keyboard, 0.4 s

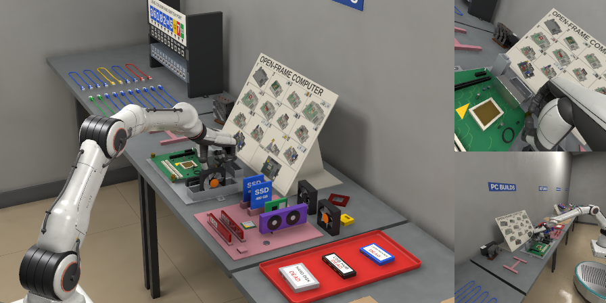R -35 1062 2141, 10 99 9, 71 -14 69, 1, tips 24 49 155, 26 79 157, 9 62 99, -14 58 89, -31 58 79. Base. Camera 1888, 0 42 91, 100 0 0

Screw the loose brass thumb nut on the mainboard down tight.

> z6 thumb -9 -3 0 index 6 4 0
